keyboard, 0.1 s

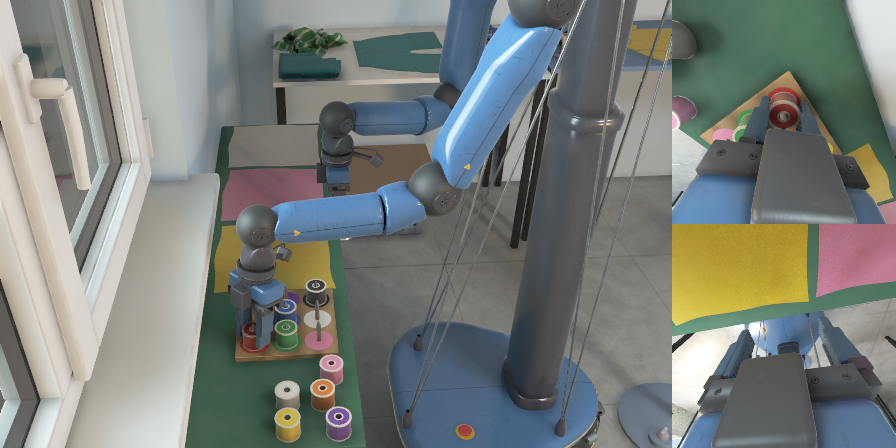R 0 866 1368, 0 100 0, -7 0 100, 94. L -155 896 986, -9 99 -11, -75 0 66, 40. Base. Camera 1682, 0 55 83, 100 0 0

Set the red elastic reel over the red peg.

L> z14
